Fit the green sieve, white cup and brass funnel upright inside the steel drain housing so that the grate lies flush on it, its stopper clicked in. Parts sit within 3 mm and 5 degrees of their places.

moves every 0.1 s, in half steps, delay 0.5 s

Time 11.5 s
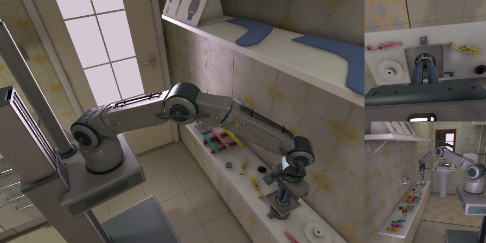C536 R570675361499600501460499592005e493580382

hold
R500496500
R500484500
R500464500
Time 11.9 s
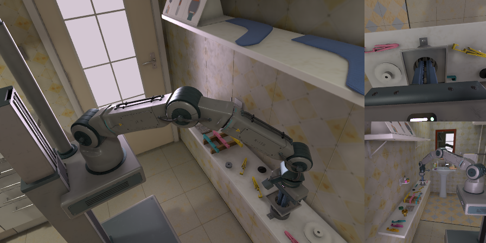C536 R570679361499600501460499592005e494583382

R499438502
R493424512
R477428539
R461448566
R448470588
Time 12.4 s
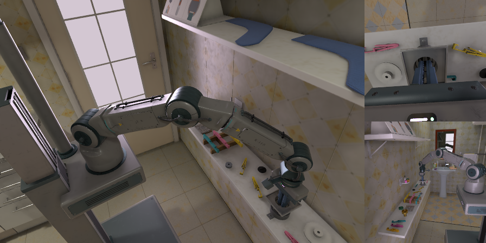C536 R570677361499600501460499592005e494581382

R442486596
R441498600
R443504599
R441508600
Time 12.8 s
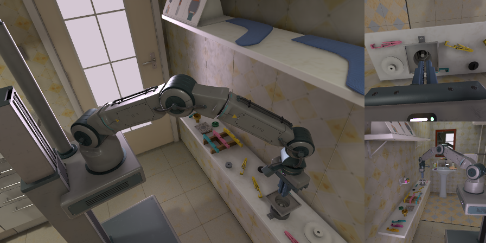C536 R568663366500600501460499592005e489567387

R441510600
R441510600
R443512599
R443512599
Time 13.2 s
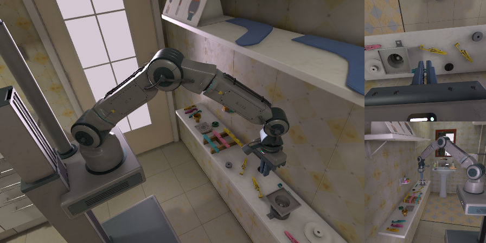C536 R556661386500600500460499592005e482554397

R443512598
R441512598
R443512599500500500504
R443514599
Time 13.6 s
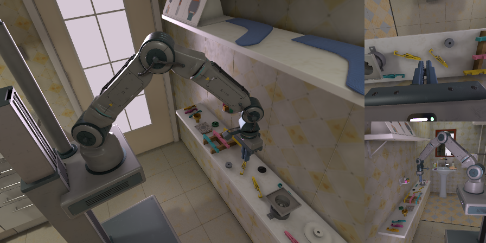C536 R544663407500600501460499592005e476547408

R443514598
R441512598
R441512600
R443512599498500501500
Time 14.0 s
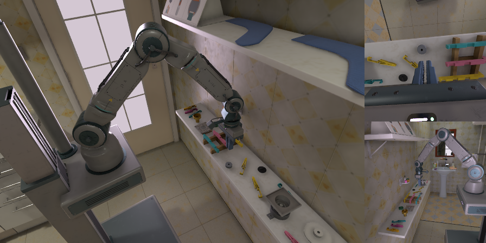C536 R532666427500600501460499592005e472543418

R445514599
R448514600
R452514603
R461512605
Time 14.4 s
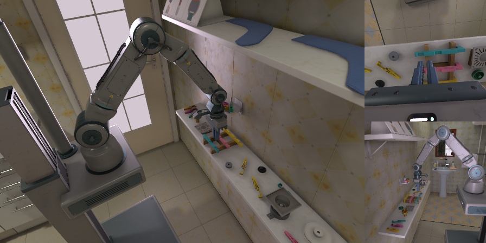C536 R520668448500600501461499592008e467542430

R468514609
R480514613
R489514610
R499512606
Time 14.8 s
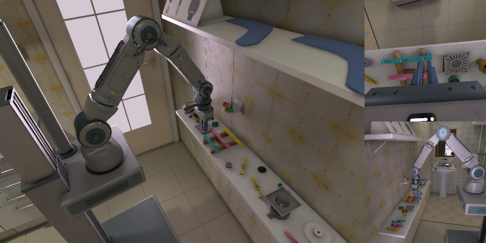C536 R509671469500600500461500592008e462544443

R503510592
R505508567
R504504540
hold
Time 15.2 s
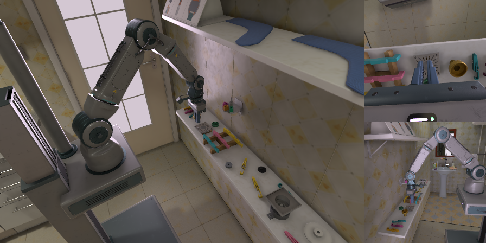C536 R503674492499600500461500592008e459550456

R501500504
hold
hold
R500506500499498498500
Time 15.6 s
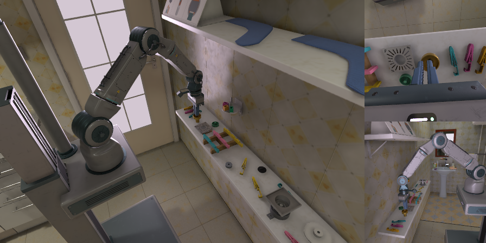C536 R504676508499600500460500592008e459556463

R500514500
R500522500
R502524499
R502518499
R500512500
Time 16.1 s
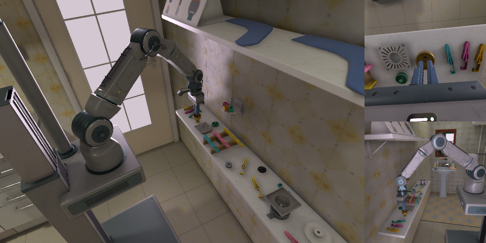C536 R504676510500600500460500592008e459558464

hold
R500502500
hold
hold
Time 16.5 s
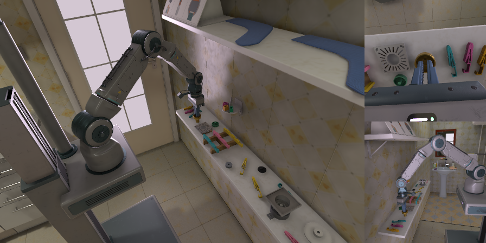C536 R504681510500600500460500592008e460560466

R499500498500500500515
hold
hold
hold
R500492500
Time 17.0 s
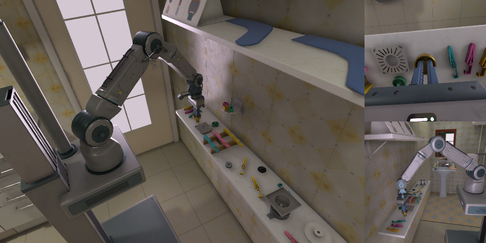C536 R504682510500600500460500592008e461561466

R500480500
R499458498
R498434494
R495426472
R488440437
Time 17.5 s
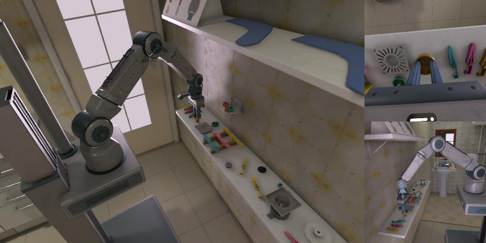C536 R504682510500600500460500592020e461561466

R489462408
R493478394
R502486390
R517488390500500500500
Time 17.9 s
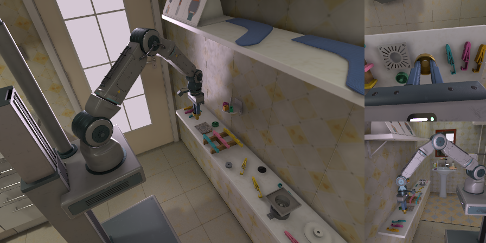C536 R504672509500600500460500592020e457553461

R532488393
R543488396501500498500
R548490399
R552490400
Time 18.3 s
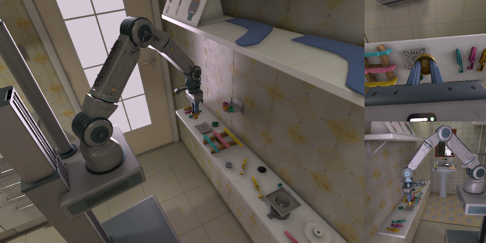C536 R502665490500600500460500592020e455542449

R555490401499500498500
R557490402
R557490402501500498500
R557492402
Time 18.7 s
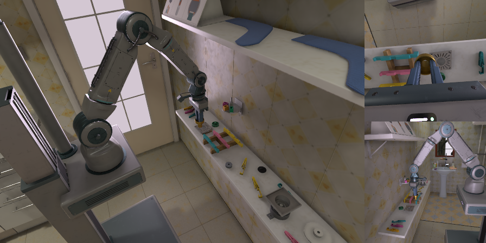C536 R509662468502600501460500592020e458538437

R557490402
R555490403499500498500
R557490402501500498500
R557490402501500498500
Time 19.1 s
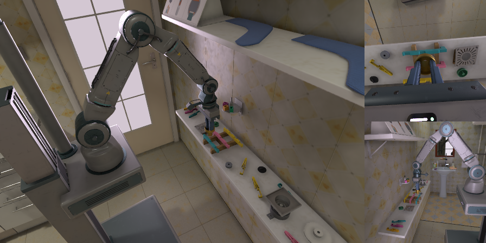C536 R520660448503600501460500591020e463537426

R557490402
R555492403499500498500
R557492402
R557492401501500498500
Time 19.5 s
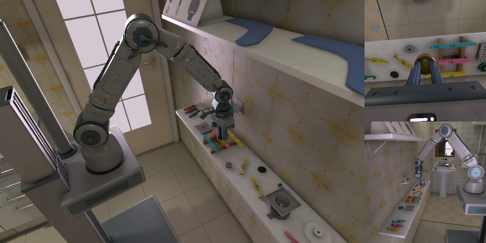C536 R530659430503600501460500591020e467539418

R557492402501500496500
R557492402
R557496402
R557500402501500498500
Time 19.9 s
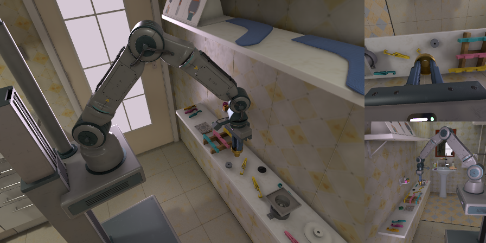C536 R544657407505600502459500591020e473544405

R555508403
R554518405
R546538422
R532564446
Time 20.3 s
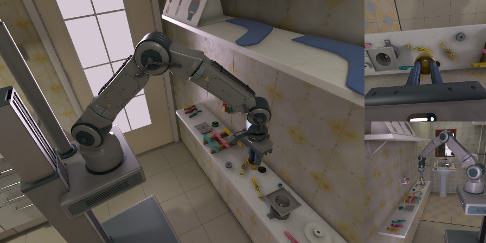C536 R555655387506600503459500591020e479551395

R518568473
R508554490
R501528498
R498510501
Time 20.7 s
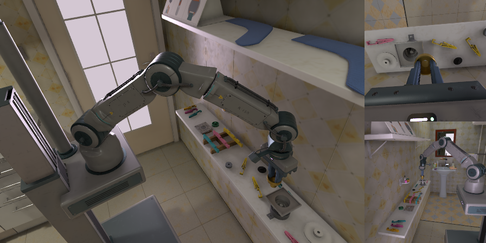C536 R565657369507600503459500591020e485561386

hold
hold
hold
hold
